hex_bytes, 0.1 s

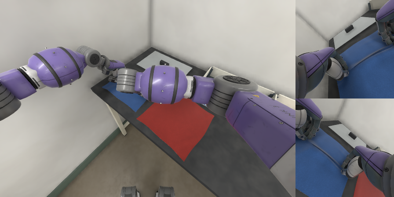R -19 454 353, 0 100 1, 53 -1 85, 2, tips 16 40 122, 21 55 125, 4 59 125, -13 53 122. L -149 454 464, 1 100 1, -62 2 -78, 3, tips 16 -39 122, 20 -56 125, 4 -58 125, -12 -53 122. Base. Head 0 54. Camera 469, 0 81 58, 100 0 0

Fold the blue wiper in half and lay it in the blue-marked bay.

7FF8027F9800800800FFF80D8947C07F97AD7DA8007D37ED8008008008017FF7F9800800800FFF8137737C67F58537E08008277ED800800800800800800800800
